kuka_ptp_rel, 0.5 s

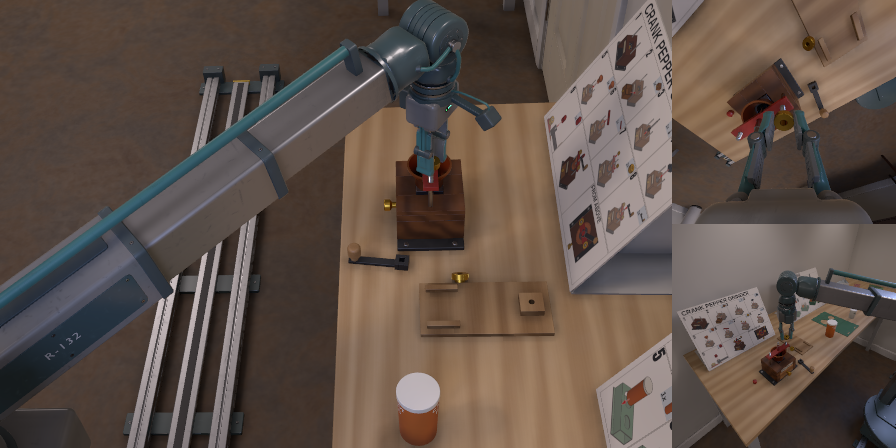R joints 51 100 168 168 0 -100 -108, 545 -606 182, 0 0 -100, -84 55 0, 24. Torso joints 597. Camera -441 -549 1096, 68 7 -73, 3 -100 -7

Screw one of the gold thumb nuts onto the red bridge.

PTP_REL {A1 -0.07, A2 -0.33, A3 -0.2, A4 -0.2, A5 -0.03, A6 0.28, A7 -0.82}
GRIP(12.5)
